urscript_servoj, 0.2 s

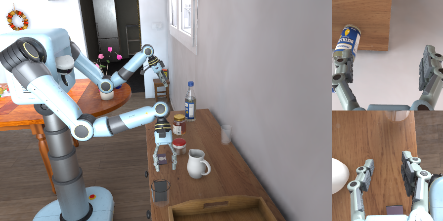R joints 31 6 76 -27 -103 -96, 534 -415 52, 0 -54 -84, -100 6 -3, 48. L joints 37 0 96 0 -106 0, 608 241 190, 43 0 -90, 0 100 0, 104. Torso joints 470. Camera 470 -1180 630, 9 91 -40, 99 -11 -3
servoj([0.5421, 0.1132, 1.3293, -0.4794, -1.7890, -1.6768]) # right
rq_move(137) # right
servoj([0.6493, -0.0014, 1.6736, -0.0021, -1.8528, 0.0006]) # left
rq_move(0) # left
set_torso([0.470])

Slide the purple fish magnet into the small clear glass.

servoj([0.5475, 0.1477, 1.3591, -0.2731, -1.8314, -1.6664]) # right
rq_move(139) # right
servoj([0.6495, -0.0020, 1.6734, -0.0032, -1.8529, 0.0002]) # left
